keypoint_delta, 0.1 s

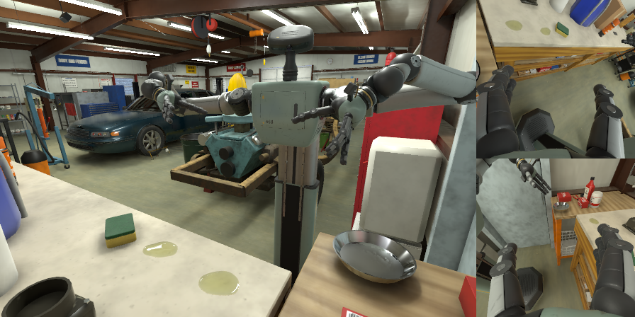R -181 83 845, 72 35 -60, -63 -4 -78, 126, tips 0 -75 145, 23 74 147, 0 74 147, -23 74 147. L 201 128 627, -82 56 -12, -43 -47 77, 126, tips 0 74 145, 23 -73 147, 0 -73 147, -23 -101 130. Camera 355, -1 29 96, 100 2 0

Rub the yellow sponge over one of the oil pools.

R500500500 L456522491499497497498494495t500500500i500501500m500501500r500499499
